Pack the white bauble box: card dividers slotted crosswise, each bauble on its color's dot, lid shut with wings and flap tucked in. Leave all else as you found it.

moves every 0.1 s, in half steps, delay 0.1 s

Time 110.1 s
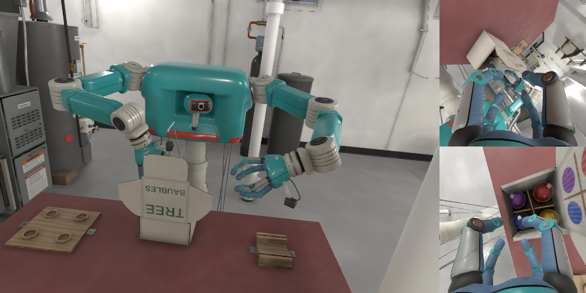C522 R468603438547588511419548465045t500471623i529500623m500530623r471500623e381553471 L523584403412547509489500401046t500529623i529500623m500470623r470500623e590549467

R470532501512534463500 L429496505
R473542498510534465500 L419496506500498500500
R476546496510534468500 L416496506
R480540497507530473500 L429494505499498501500
R486530497504522482500 L448496504
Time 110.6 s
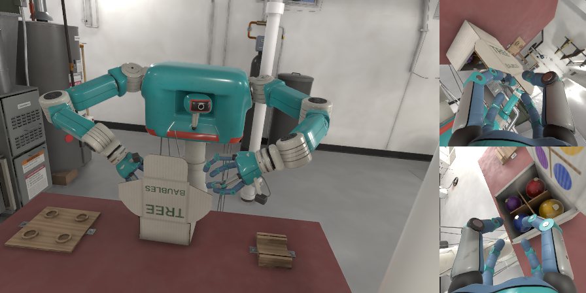C522 R461611437576565500435576496045t500471623i529500623m500530623r471500623e366569485 L503584404412547508491500400046t500529623i529500623m500470623r470500623e583549463

R493516499503512489500 L470496504500498500500
R499506501 L489496503
hold
R500498503
hold
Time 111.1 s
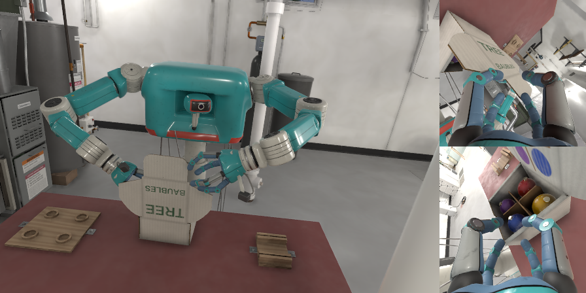C522 R459616436581558493443582505045t500471623i529500623m500530623r471500623e363575490 L496583404412547507492500400046t500529623i529500623m500470623r470500623e579549462

R501500501499502499500
R504506501499504499500
R504510501
R504512501500502500500
R501508501
hold
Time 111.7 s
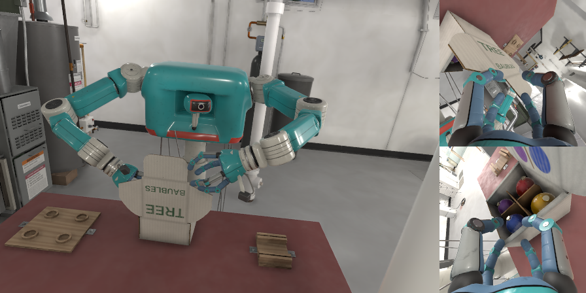C522 R460618436582557491443582506045t500471623i529500623m500530623r471500623e364576491 L496583404412547507492500400046t500529623i529500623m500470623r470500623e579549462

R499500501
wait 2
R499504501i501500500
R499508501
R497512503
R497514503
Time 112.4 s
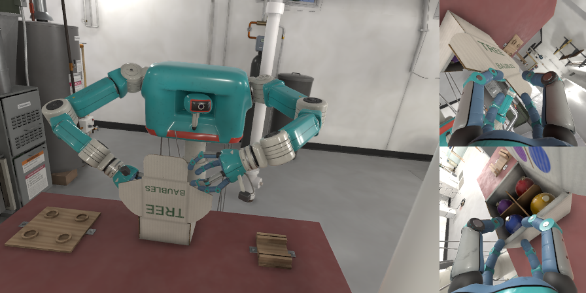C522 R460619436582557491444582505045t500471623i529500623m500530623r470500623e364577491 L496583404412547507492500400046t500529623i529500623m500470623r470500623e579549462

R497516503i502500501
R497518503
hold
hold
Ri503500501 L483498500
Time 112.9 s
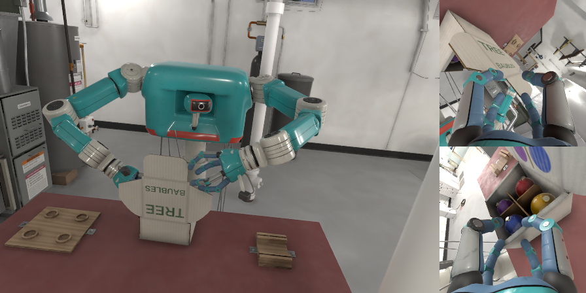C522 R460619436582556490444583505045t500471623i529500623m500530623r470500623e364577491 L496583404412547507492500400046t500529623i529500623m500470623r470500623e579549462

R496518504r500500501 L469498500
L460498502
Rr499500501 L458500502499498499500
Ri503500502 L458500502
L459498504
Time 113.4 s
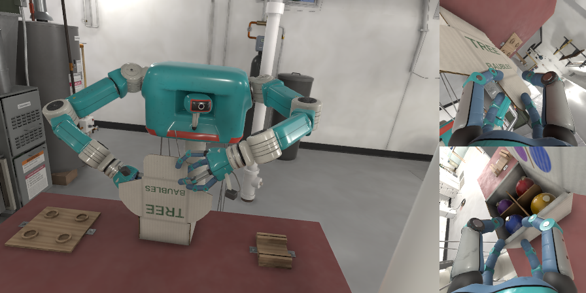C522 R460619436582556490444583505045t500471623i529500623m500530623r471500623e364578491 L487583405412547506493500400046t500529623i529500623m500470623r470500623e575549460

Rr499500502 L470496504492504500500
L482496504482506501500
L493496504472510503500
R497520503i504500501 L500496506463512502500
Rr498500501 L500494506460514502500
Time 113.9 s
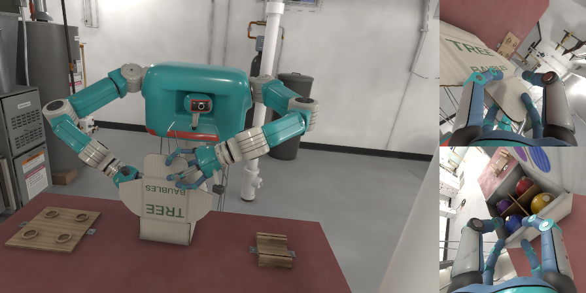C522 R460619436582556490444583505045t500471623i529500623m500530623r471500623e364578491 L481583406412547504487483402046t500529623i529500623m500470623r470500623e572549460

L500494506459514501500
L501496504458514500500
L500496506458514500500
Rr498500501 L500496506458514500500
L500498506459516498500r501500501e513498504
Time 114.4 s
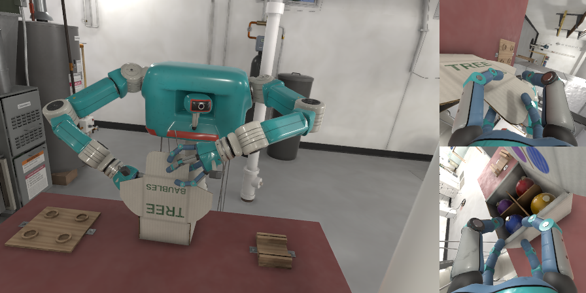C522 R460619436582556491444583505045t500471623i529500623m500530623r471500623e364578491 L481581408412547495476446419048t500529623i529500623m500468624r470500623e578550461

L501500507460518497500m500503499
L501500510458518497500m500505499
Ri505500501r497500500 L503502511458516497500m500506499
L503500511458516497500m500507499
R497518503 L501500510458518497500m500507498
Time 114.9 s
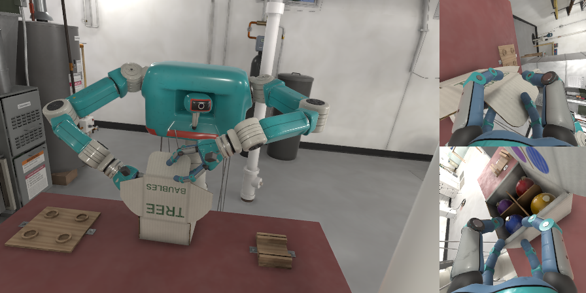C522 R460619436582556490444583505045t500471623i529500623m500530623r471500623e365577491 L481581411412547490464421450049t500529623i529500623m500467624r471500624e582550463

Rr497500501 L503502509459520495500m500508498
L503504509462522495500r499500499
L503504509460522497500m500508498
Ri506500502 L503504509459522495500m500508498
Rr497500502 L503502509460522494500r497500500
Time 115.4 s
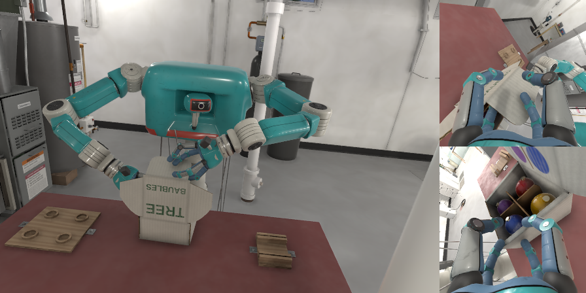C522 R460619436582556490444583505045t500471623i529500623m500530623r470500623e365577491 L482582414412546488455411491047t500529623i529500623m500469624r472500623e584553464

L501502510460522494500
L503504509462522495500r496500501
R497520503 L501504507465520495500m500508497
Ri506500502 L501504507469518497500r496500501
L501506504480512497500
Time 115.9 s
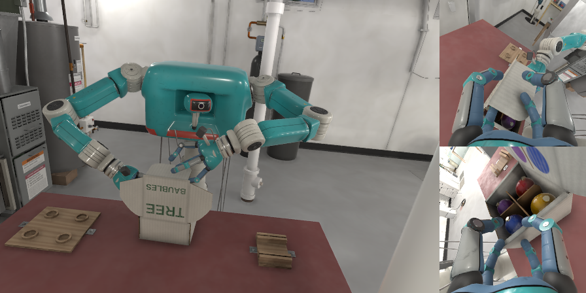C522 R460619436582556490444583505045t500471623i529500623m500530623r471500623e365577491 L482584416412547488452418530047t500529623i529500623m500469624r472500622e586557466

L501510501r495500501
Ri507500502 L501514501503498500500
L501516501510496502500r495500501
hold
Rr496500502 L499504499503498500500m500500501r497500501
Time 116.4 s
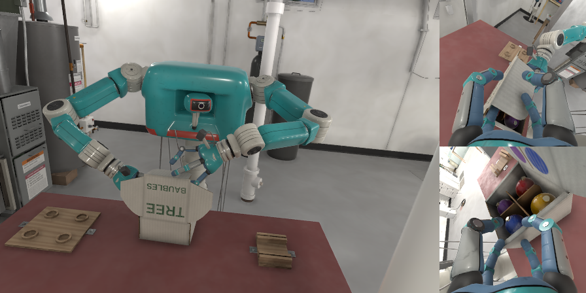C522 R460619436582556490444583505045t500471623i529500623m500530623r471500623e365577491 L482587417412546489453418532040t500529623i529500623m500476621r469500623e586560466

Lm500495502
Lm500494502r499500501
Ri507500502
Lr500500501
Lr500500501
Ri508500502r495500501 Lr500500501
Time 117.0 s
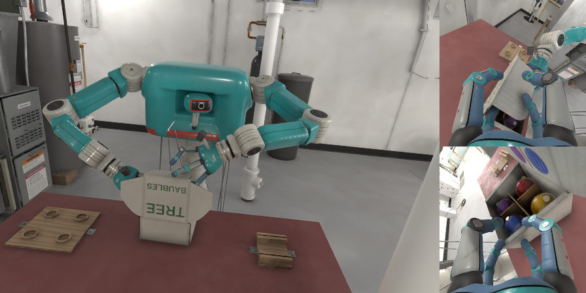C522 R460619436582556491444583505045t500471623i529500623m500530623r471500623e365577491 L482588417412546489452418531045t500529623i529500623m500471623r469500624e586560466

hold
Lt500504500i504500500m500496500r497500500
L499498496508496500500t500510500i510500500m500490500r488500500
L499496493517492500500r487500499
L499494490527488502500i507500500m500493500r487500499
L499492487534486503500m500496500r490500499
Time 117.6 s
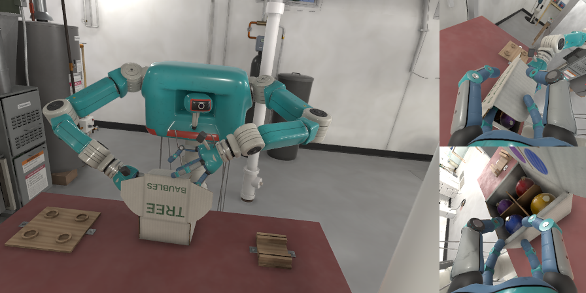C522 R460619436582556490444583505045t500471623i529500623m500530623r471500623e365577491 L482587416412547489452415522062t500538623i537500623m500463623r461500623e586559466

L499492484538484505500t500501500
L499490484540482503500r496500500
L497490486541482502500r499500500
Ri509500501 L497490486542482503500r501500500
Rr495500502 L497492486541482502500r503500500
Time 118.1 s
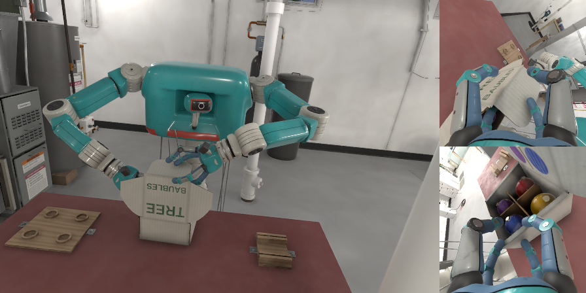C522 R460619436582556490444583505045t500471623i529500623m500530623r471500623e364577491 L482585413412547494455413481066t500539623i539500623m500460623r454500623e583557464

L499494487541482502500r504500500
L499496487542482500500r504500500
L500496489541482499500r504500500
Rr494500502 L497494489538482499500
Ri508500502 L499496490537484500500
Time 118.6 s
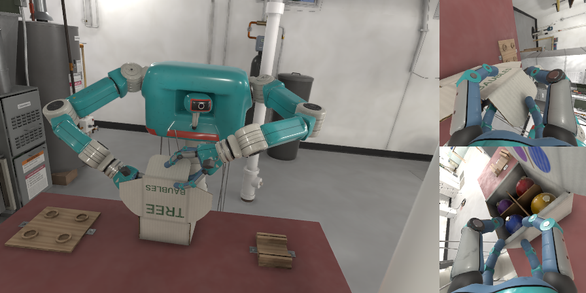C522 R460619436582556491444583505045t500471623i530500623m500530623r471500623e365577491 L482584410412547498462428442066t500539623i539500623m500460623r459500623e579554462

L503496492528488500500
L509496492520492500500
L520498495e510492502
L533498496503498500500
L550498493
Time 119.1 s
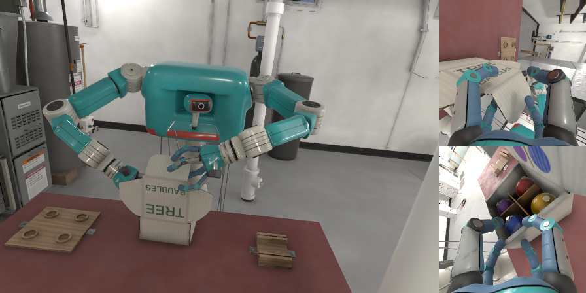C522 R460619436582556491444583505045t500471623i530500623m500530623r471500623e365578491 L485583408412547501468441426066t500539623i539500623m500460623r460500623e578552462

Ri509500503r493500502 L559498492
L557500495
L545498498
L525498497
L509500497
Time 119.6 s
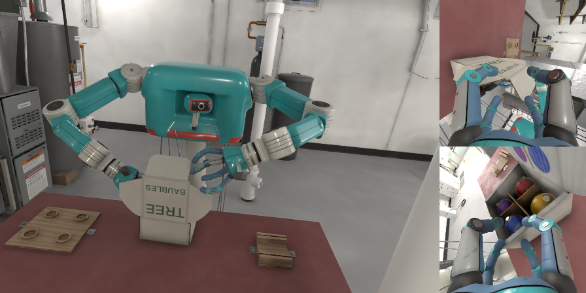C522 R460619436582556490444583505045t500471623i529500623m500530623r470500623e364578491 L499583407412547500468441426066t500539623i539500623m500460623r460500623e587552465

hold
hold
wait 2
L497500497
hold
hold
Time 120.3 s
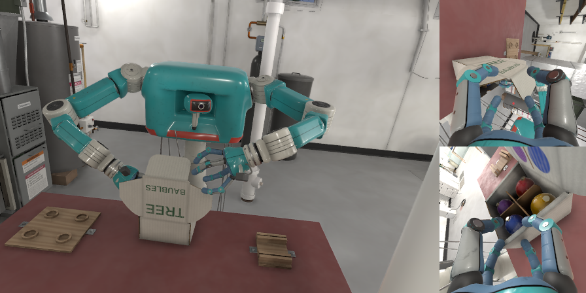C522 R460619436582556490444583505045t500471623i529500623m500530623r470500623e364578491 L499583407412547500468441426066t500539623i539500623m500460623r460500623e587552466

hold
R497504508t500501500i501500500m500499500r499500501 L514510497500502497500t500493500i492500500m500508500r507500500
R496490513t500504499i493500498m500494499r506500499 L530522496499502496500t500488500i488500500m500512500r512500500
R484480513t500508497i485500495m500489496r512500496 L544534499497504491500t500488500i488500500m500512500r512500500
R469474514t500511497i481500494m500485495r517500494 L552540502496506490500t500497500i495500500m500505500r505500500
R443478516t500509497i486500495m500488495r513500495 L542552503496504490500t500493498i490500497m500510497r509500498
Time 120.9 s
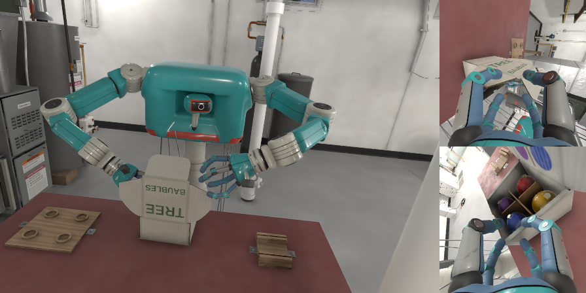C522 R458617437582557491443582506037t500474622i525500622m500525622r475500622e362576492 L504588406414550501465441427047t500529623i530500623m500469623r469500623e589553466

R425484515501502499500t500497502i506500503m500504503r495500503 L527558502496504490500t500497500i497500500m500503500r502500500
R424484502510508499500t500494503 L510550502497504491500t500495499i493500498m500507498r506500499
R436480487518514499500m500509504r491500504 L499534501t500488495i483500493m500517493r517500493
R464478471524518496500 L499516501t500498500i497500500m500503500r503500500
R483478463527520496500 L500504503t500493498i491500497m500510497r510500497
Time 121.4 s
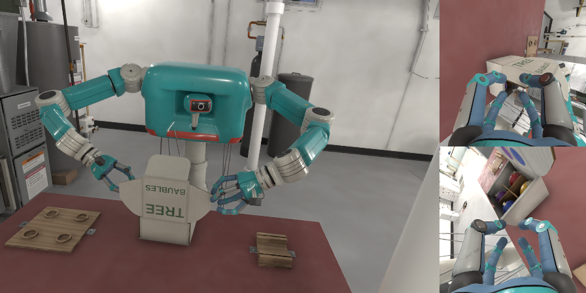C522 R441613438581557490444582515034t500476623i523500623m500523623r477500623e353571500 L511602406418557503458442430028t500522621i520500621m500480621r478500621e589558467

R492478460527522496500 Lt500507503i510500504m500490504r492500504
R493478462528522497500 Lm500492503
R495478460528522497500
R495478460528522497500
R495480463527522496500
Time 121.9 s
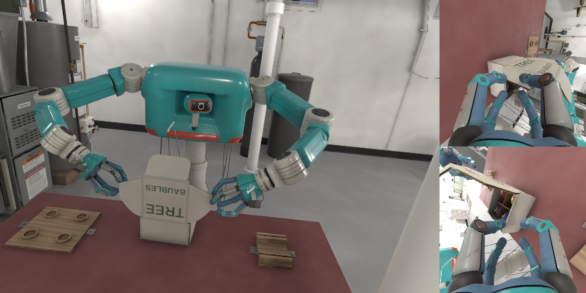C522 R438607427581557489453575547036t500475623i525500623m500525623r476500623e356567494 L511603407418557503458442430034t500524623i523500622m500477623r477500623e589559467

R496480465527522496500
R502482467525522497500
R505484473524520499500
R504488482518514499500
R504490487513510499500
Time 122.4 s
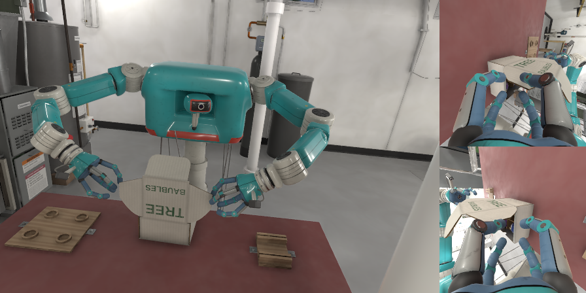C522 R437603417581558488468561573036t500475623i525500623m500525623r476500623e360564488 L511603406418557503458442430036t500525623i524500623m500476623r476500623e589558467

R503494494
hold
hold
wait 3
L501496504
hold
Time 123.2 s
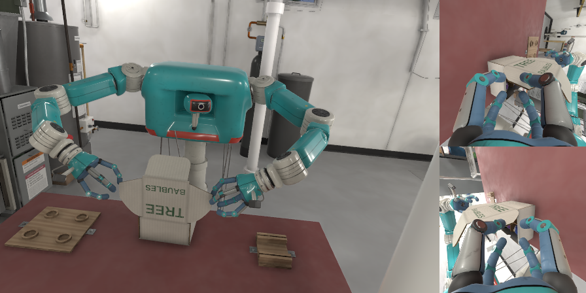C522 R438602415581558488471557577036t500475623i525500623m500525623r476500623e362563487 L511603407418557503458442430036t500525623i524500623m500476623r476500623e589558467

hold
hold
R511498500 L489500503499500499500
R525500497499500499500 L476502504
R535502496496500499500 L466504505
R535504496 L463506505499500499500
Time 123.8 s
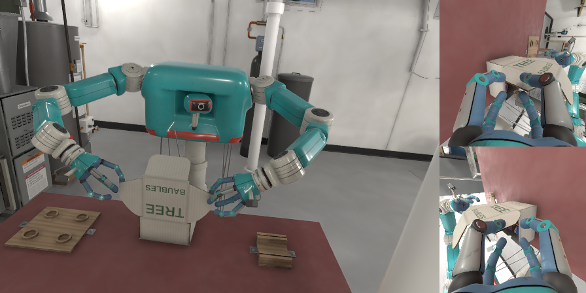C522 R441602415581558487471557577036t500475623i525500623m500525623r476500623e363563486 L508603407418557502457442431036t500525623i524500623m500476623r476500623e588559467

R535504496 L465506504
R531504497 L470504504
R518502499 L483500503
R507498501
hold
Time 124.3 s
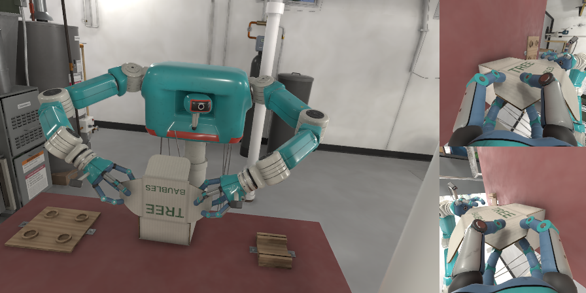C522 R449604414581557487472558576036t500475623i525500623m500525623r476500623e367565483 L500605408418558502457442431036t500525623i524500623m500476623r476500623e584560465

hold
Rt500504500i496500500m500497500r504500500 Lt500496500i497500500m500504500r504500500
Rt500505500i495500500m500496500 Li496500500m500505500r505500500
Rt500505500i495500500m500496500r505500500 Lt500495500i496500500
Rt500505500i495500500m500496500r505500500 Lt500496500i496500500m500505500r505500500
Rt500505500i495500500m500496500r505500500 Lt500496500i496500500m500505500r505500500
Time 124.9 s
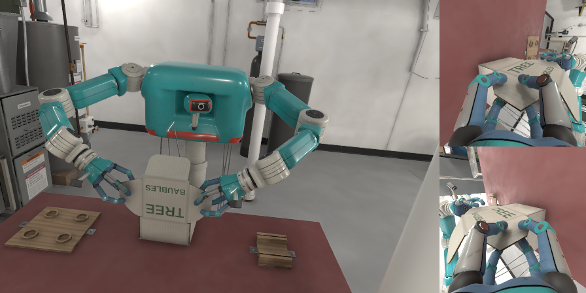C522 R449604414581557487472558576028t500480623i520500623m500521623r480500623e367565483 L500605408418558502457442431027t500520623i521500623m500480623r480500623e584560465

Rt500505500i495500500m500496500r505500500 Lt500496500i496500500m500505500r505500500
Rt500505500i495500500m500496500r505500500 Lt500496500i496500500m500505500r505500500
Rt500505500i495500500m500496500r505500500 Lt500496500i495500500m500505500r505500500
Rt500505500i494500500m500495500r505500500 Lt500496500i495500500m500505500r505500500
Rt500505500i494500500m500495500r505500500 Lt500496500i495500500m500505500r505500500
